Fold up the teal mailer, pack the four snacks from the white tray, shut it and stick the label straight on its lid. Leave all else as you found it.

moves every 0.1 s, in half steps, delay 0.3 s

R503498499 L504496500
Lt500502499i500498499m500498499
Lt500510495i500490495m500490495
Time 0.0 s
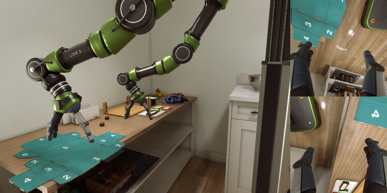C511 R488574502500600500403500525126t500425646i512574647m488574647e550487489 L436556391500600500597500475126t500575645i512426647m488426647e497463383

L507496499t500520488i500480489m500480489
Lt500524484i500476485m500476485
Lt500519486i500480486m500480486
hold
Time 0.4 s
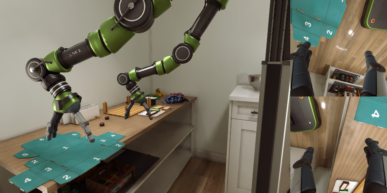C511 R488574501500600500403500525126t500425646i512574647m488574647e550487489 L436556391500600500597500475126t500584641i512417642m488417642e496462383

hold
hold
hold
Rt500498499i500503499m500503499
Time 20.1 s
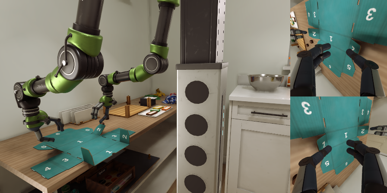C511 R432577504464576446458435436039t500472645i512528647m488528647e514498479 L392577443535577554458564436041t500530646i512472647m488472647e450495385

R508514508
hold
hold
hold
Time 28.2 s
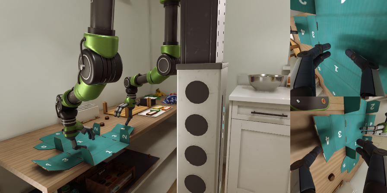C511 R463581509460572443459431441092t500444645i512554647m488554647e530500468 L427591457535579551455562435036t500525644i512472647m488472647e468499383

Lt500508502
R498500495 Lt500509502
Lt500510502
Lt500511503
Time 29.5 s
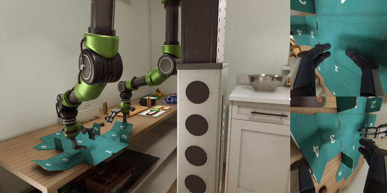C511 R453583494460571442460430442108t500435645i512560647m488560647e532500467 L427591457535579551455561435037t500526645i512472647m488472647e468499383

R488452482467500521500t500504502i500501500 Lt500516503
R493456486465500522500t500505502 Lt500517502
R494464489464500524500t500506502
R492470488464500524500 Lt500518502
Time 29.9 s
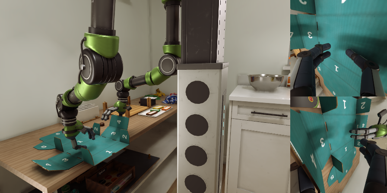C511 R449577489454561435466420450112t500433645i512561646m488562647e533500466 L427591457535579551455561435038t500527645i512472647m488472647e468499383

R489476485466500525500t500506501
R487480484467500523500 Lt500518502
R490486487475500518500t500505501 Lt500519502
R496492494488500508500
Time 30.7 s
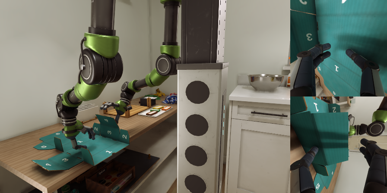C511 R447569486445529421483404476108t500438646i512562647m488562647e529500469 L427591457535579551455561435038t500527645i512472647m488472647e468499383

R507530509536500476500t500499500m500499500
R505534509536500476500i500496500m500496500
R505536509530500480500t500503500i500497500m500498500 Lt500522502
R512534507526502485500t500507501i500495501m500496501
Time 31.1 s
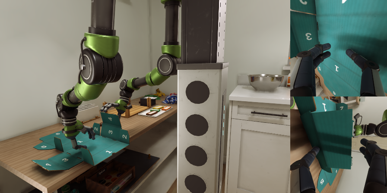C511 R448572487450547427473412461105t500440646i512562646m488562647e532500467 L427591457535579551455561435038t500527645i512472647m488472647e468499383

R543526505527504487500t500508501i500495501m500496501
R578516500532506490500t500508500i500494501m500494501
R606508496537508489500t500507500i500494501m500494501 Lt500523502
R612504492540508493500t500498499i500499499m500500499
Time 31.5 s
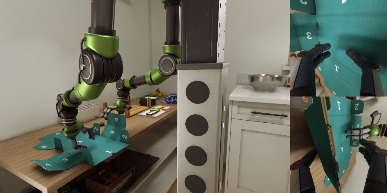C511 R451579489456565438463424446096t500445647i512557647m488558647e534500466 L427591457535579551455561435038t500528645i512472647m488472647e468499383

R589500485540508493500t500505499i500492499m500494499
R560496475541508495500t500509499i500491499m500492499 Lt500523501
R528490469541510495500i500489499m500490499 Lt500523501
R514488462541510495500t500511500i500488500m500489500
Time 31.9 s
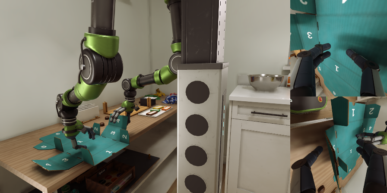C511 R468581489457579456456440433087t500448646i512552647m488554647e550497454 L427591457535579551455562435039t500528646i512472647m488472647e468499383

R505486463540510497500t500512500i500488500m500488500 Lt500523501
R503486462540508497500t500512500i500488500m500488500
R501488461540508497500t500512500i500488500m500488500 Lt500523501
R499486461540508497500t500512500i500488500m500488500
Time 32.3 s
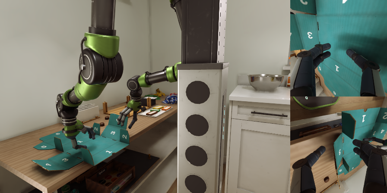C511 R472579484458588478451458424060t500462646i512538646m488541647e563494457 L427590457535579551455562435039t500529645i512472647m488472647e468499383

R500488459540510497500t500505500i500489500m500488500 Lt500523501
R500488459540510497500t500506500i500495500m500490500 L500512494
R499488461540510497500i500496500m500495500
R501486461540508497500t500506498i500497499m500497499
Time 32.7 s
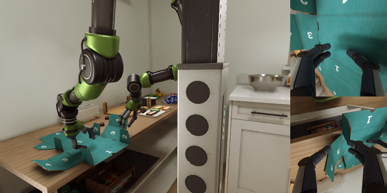C511 R473577478460592501447477419033t500476646i512524647m488527647e566493472 L427590457535579551455562435040t500529645i512472647m488472647e468499383

R502486460540508497500t500513495i500489497m500491497
R502488460538508497500t500499500i500499500m500498500
R500492470527506498500t500496502 Lt500524502
hold
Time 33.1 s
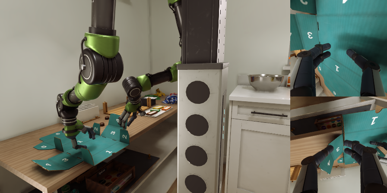C511 R473575473461590521442495418023t500480645i512520646m488521646e556496481 L427591457535579551455562435040t500529645i512472647m488472647e468499383

hold
hold
hold
R498522499t500506500i500496500m500495500
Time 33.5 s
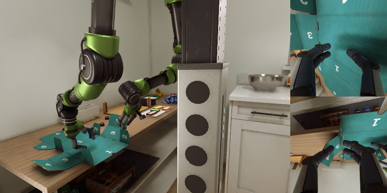C511 R473574469463586536440507420023t500479646i512519646m488519646e549498481 L427590457535579551455562435039t500529645i512472647m488472647e468499383

R498546499
R497560497i500496500 Lt500524501
R497556497t500503499i500499500
R497538497t500507498i500495499m500495499
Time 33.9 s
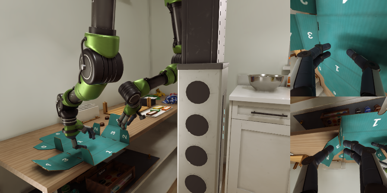C511 R473576469463586535440507420019t500481646i512518646m488518647e549498480 L427590457535579551455562435040t500529645i512472647m488472647e468499383

Rt500501500i500498500m500499500
Rt500499500
Rt500502501i500498501m500497501
Rt500504500i500496500m500496500
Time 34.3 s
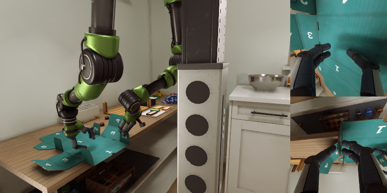C511 R473584469463586536440507420009t500488645i512514646m488513646e546499478 L427590457535579551455562435040t500529645i512472647m488472647e468499383

Rm500495500
Rt500505500i500495500m500494500
Rt500504500i500496500m500495500 Lt500525501
Rt500501500i500499500m500499500
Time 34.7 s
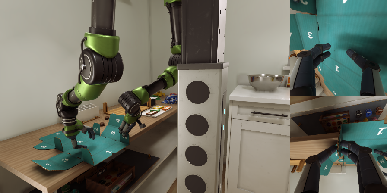C511 R473584469463586535440507420003t500490645i512511646m488510647e546499478 L427590457535579551455562435040t500529645i512472647m488472647e468499383

Rt500507496i500495497m500495497
Rt500514492i500490495m500490494
Rt500518489i500486493m500486492
Rt500516491m500486493
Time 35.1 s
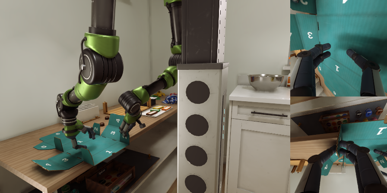C511 R473584469463586535440507420001t500491646i512510647m488508647e546499478 L427590457535579551455562435040t500529645i512472647m488472647e468499383

R498500499499502497500t500516492i500486494
R493496501494502489500
R484494502487500479500
R478492506480500470500
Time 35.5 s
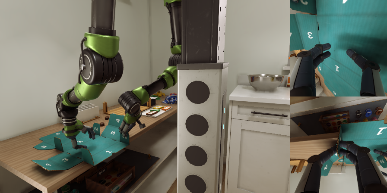C511 R473584469463586535440507420000t500493644i512509646m488507646e546499478 L427590457535579551455562435040t500529645i512472647m488472647e468499383

R474492511476500464500
R472494516475500461500
R469496517473500461500
R470498520474500459500
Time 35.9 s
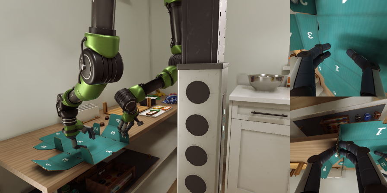C511 R471584469474592528441507420000t500493644i512508646m488507646e545499475 L427590457535579551455562436040t500529645i512472647m488472647e468499383

R467498521475500461500
R463502526482500471500
R458506528
R457514530
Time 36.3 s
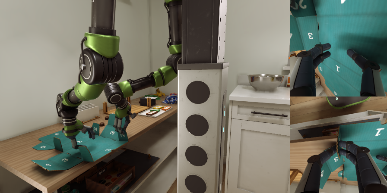C511 R467582471498599512443508418000t500493644i512508646m488507645e537500469 L427590457534579551455562436041t500530645i512472647m488472647e468499383

R457520530 Lt500523501
R457528530
R460534529
R463540526
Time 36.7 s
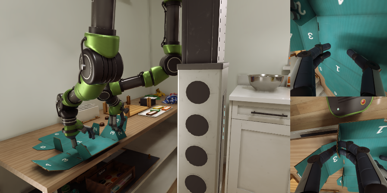C511 R462582475505600507443508418000t500493644i512507645m488507646e529500468 L427590457534579551455562436041t500530645i512472647m488472647e468499383

R468542524
R478538517 Lt500523502
R486530512t500512494i500491497m500489496
Rt500504498i500497499m500496499
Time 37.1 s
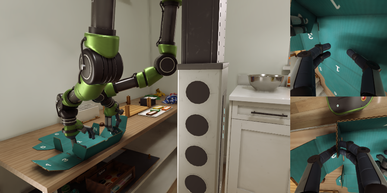C511 R455586480505600507443508418000t500493644i512508645m488507646e521500467 L427590457535579551455562436040t500529645i512472647m488472647e468499383

Rt500499500i500501500m500501500
Rt500498500i500502500m500502499
R502508501t500497500i500503500m500503499
Rt500496500i500503500m500504500
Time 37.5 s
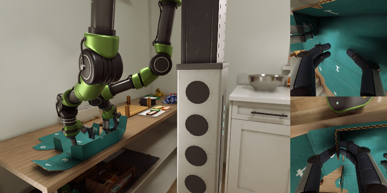C511 R453589481505600507443509418000t500492644i512509645m488508647e518500467 L427590457535579551455562435040t500529646i512472647m488472647e468499383

Rm500504500
Rt500496501m500504501 Lt500523501
Rt500497501i500502501
hold
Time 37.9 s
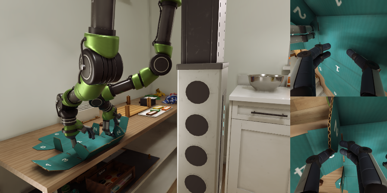C511 R453590481505600507443509418007t500488644i512512645m488511646e518500467 L427590457535579551455561435040t500529646i512472647m488472647e468499383

R500496500t500496500i500504501m500504500
R497478501
R494458504
R491442505
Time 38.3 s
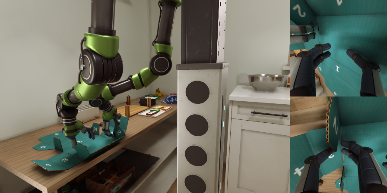C511 R453590481505600507443509418014t500484645i512515646m488515646e518500467 L427590457535579551455561435040t500529646i512472647m488472647e468499383

R485438509t500497500i500504500m500503500
R460448529497500497500
R433460550496500494500
R411470569494502493500i500501500
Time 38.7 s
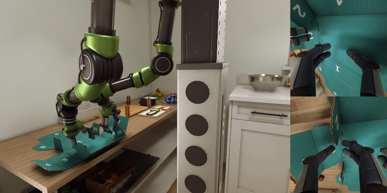C511 R451581483505600507443509418020t500481645i512518647m488518646e520500467 L427590457535579551455561435040t500529646i512472647m488472647e468499383

R404476575495500491500
R400476578495500491500
R406478574495500491500
R435482553
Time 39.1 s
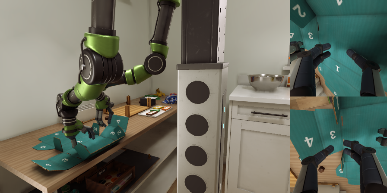C511 R440577492508600504443508418023t500479645i512520647m488520646e507497469 L427590457535579551455561435040t500529646i512472647m488472647e468499383

R464490528
hold
hold
hold
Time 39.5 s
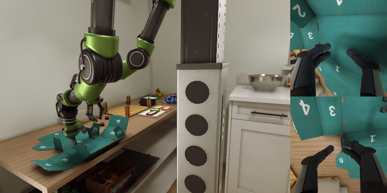C511 R428574502512599502444508418023t500479645i512520647m488520646e491492474 L427590457535579551455561435040t500529645i512472647m488472647e468499382

hold
R495516496500498500500t500501500i500499500m500499500
R490530494t500506498i500495498m500495498
R488542493t500504500i500495500m500496500
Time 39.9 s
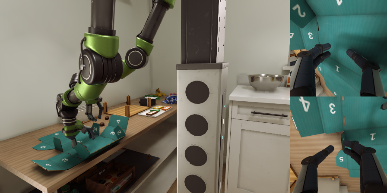C511 R427574502512599502443508418023t500479645i512520647m488520646e491491474 L427590457535579551455561435040t500529645i512472647m488472647e468499382

R490542494500498500500t500503501m500496501
R493540495t500502501i500497501
R495536496t500505498i500496499m500496499
R499524497t500501500i500499500m500499500
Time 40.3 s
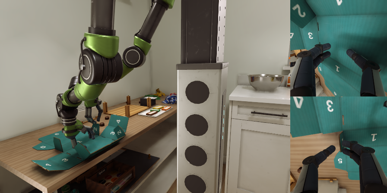C511 R426579501512599502444509417015t500483645i512516646m488516646e486489474 L427590457535579551455561435040t500529645i512472647m488472647e468499383

hold
Lt500524501
Rt500502500i500497500m500496500
Rt500504500i500496500m500495500
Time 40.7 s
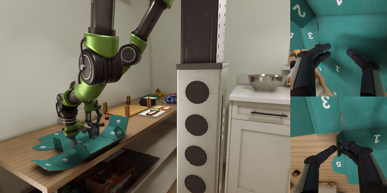C511 R425584501512599502445508417012t500485645i512514646m488514647e482487474 L427590457535579551455561435040t500529645i512472647m488472647e468499382

Rt500504500i500495500m500495500
Rt500504500i500496500m500495500
Rt500504500i500495500m500495500
Rt500504500i500495500m500495500
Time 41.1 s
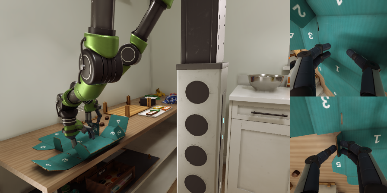C511 R425584501512599502445508417004t500489645i512510646m488510647e483487474 L427590457535579551455561435040t500529645i512472647m488472647e468499382

Rt500501500i500499500m500498499
Rt500507496i500495497m500493496
Rt500515492i500490495m500488494
Rt500519489i500487493m500485492
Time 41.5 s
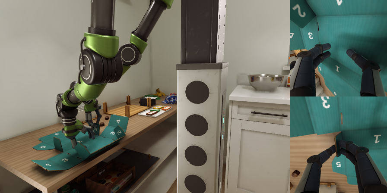C511 R425584501512599502445508417001t500490646i512507647m488508648e483487474 L427590457535579551455562435040t500529645i512472647m488472647e468499382

Rt500517491
Ri500487494m500485493
R501500498502500501500
R505498493507500509500
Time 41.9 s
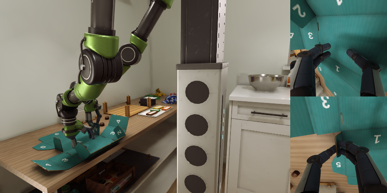C511 R425584500512599502445508417000t500492644i512507646m488507646e483487474 L427590457535579551455562435040t500529645i512472647m488472647e468499382

R510496487513500516500
R518494484518500525500
R523494481520500530500 Lt500524502
R527496481523500533500
R530498480524500536500
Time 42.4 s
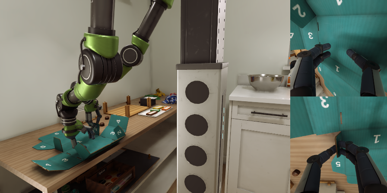C511 R425584500506600506444509417000t500492644i512507646m488507646e490491472 L427590457535579551455562435040t500529645i512472647m488472647e468499382

R532500481524500536500
R534502480523500533500
R538504477516500524500
R543506475
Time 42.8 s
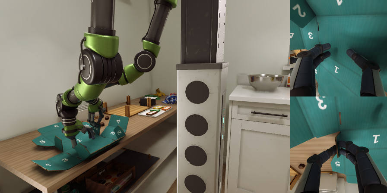C511 R429582497485597521442508419000t500492644i512507646m488507646e507497469 L427590457535579551455562435040t500529646i512472647m488472647e468499382

R547512472
R548518473
R547524472
R546530474
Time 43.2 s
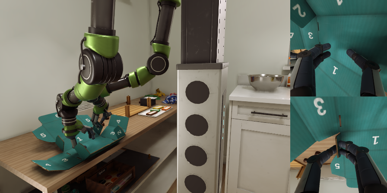C511 R434582493474592528442508419000t500492644i512507646m488507646e518500467 L427590457535579551455561435040t500529646i512472647m488472647e468499383

R541536476 Lt500524501
R537540479
R528536484
R522530490
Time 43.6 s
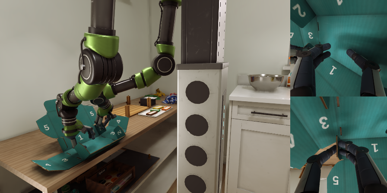C511 R439584490473592528442508419000t500492644i512506646m488507645e523500467 L427590457535579551455562435040t500529646i512472647m488472647e468499383

R513522495
hold
hold
hold
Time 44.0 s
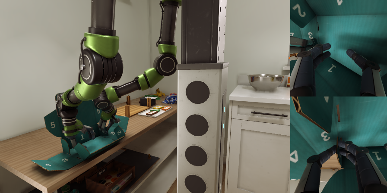C511 R443588487474592528442508419000t500492644i512506646m488507645e524500467 L427590457535579551455562435040t500529646i512472647m488472647e468499383

Rm500487495
hold
R506508500 L502504494t500533499i500492500m500492500
R508512497 L503490493500498500500t500537498i500490500m500490500
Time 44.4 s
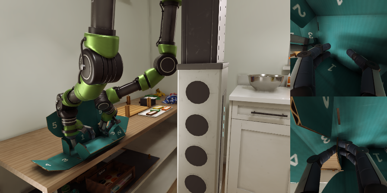C511 R444589487474592528442508419000t500492644i512506646m488507645e524500467 L427590457535579551455562435040t500529646i512472647m488472647e468499383

R510512496 L506464492497498501500t500538497
L509432489491498505500t500534496
R508508497i500487493 L513406490489498506500
L513384495487500510500t500500499
L501404477489508511500t500496502i500482500m500482500
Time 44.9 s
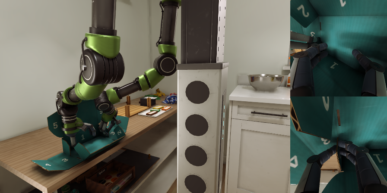C511 R444590486474592528442508419000t500492644i512506646m488507645e524500467 L427586456534580550455560434079t500559645i512463647m488463647e470500380

L478446443490520513500t500500502i500475500m500475500
L463486424494532515500t500507502i500473500m500473500
L464506426497540518500t500506501
L475508446499542519500
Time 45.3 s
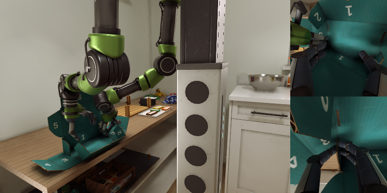C511 R444590486474592528442508419000t500492644i512506646m488507645e524500467 L427570453530585544449553432096t500563644i512449647m488449647e475500376

L488504467500542520500
L497500481500542520500
L503500488501542518500
L504498491501544518500
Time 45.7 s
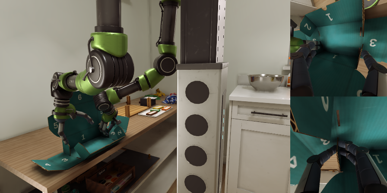C511 R444590486474593528442508419000t500492644i512506646m488507645e524500467 L422571442530588536430546445119t500569645i512433647m488433647e477500372

L504500491499542517500
L504498491501542518500
L504498491501542518500
L505500489501542518500
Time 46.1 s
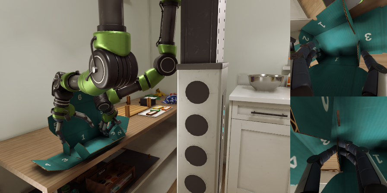C511 R444590486474593528442508419000t500492644i512506646m488507645e524500467 L422571440529592528413537467119t500569645i512433647m488433647e480500369

L502500490500542520500
L502500490500542520500
Ri500486493m500488496 L504500491500544520500
L504500491501544518500
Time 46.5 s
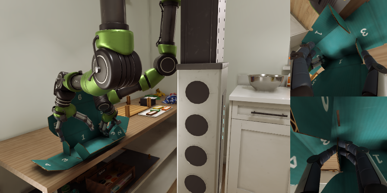C511 R444590486474593528442508419000t500492644i512506646m488507645e524500467 L422571439526594523405529487119t500569645i512433647m488433647e483500366

L504498491501542518500
L505498489501542518500
L505498489501542518500
L504500491500536515500
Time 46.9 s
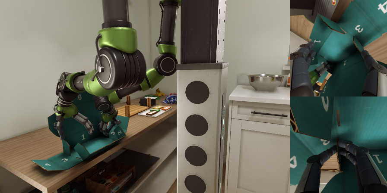C511 R444590486474593528442508419000t500492644i512506646m488507646e524500467 L422571437520597517403518514119t500569645i512433647m488433647e486500363

hold
hold
hold
hold
